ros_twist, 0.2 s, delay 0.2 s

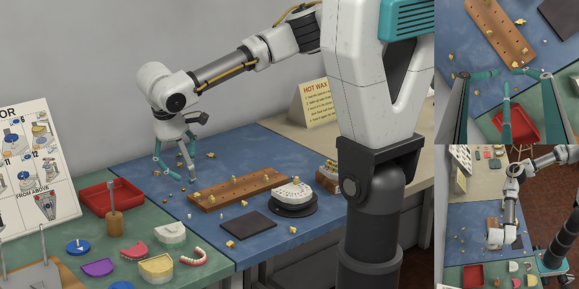R 565 50 71, 11 -31 -94, -35 87 -33, 28, tips 0 -20 199, 18 10 199, -18 10 200. Base. Camera -753 879 869, 74 -52 -42, -58 -82 -1

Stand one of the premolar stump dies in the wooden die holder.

twist: {linear: {x: -0.022, y: -0.020, z: -0.029}, angular: {x: -0.54, y: -0.23, z: -0.02}}
gripper: {position: 0.028}
thumb: {thumb_x: 0.000, thumb_y: 0.000, thumb_z: 0.000}
index: {index_x: 0.000, index_y: 0.000, index_z: 0.000}
middle: {middle_x: 0.000, middle_y: 0.000, middle_z: 0.000}
cmd_vel: {linear: {x: 0.000, y: 0.000}, angular: {z: 0.00}}
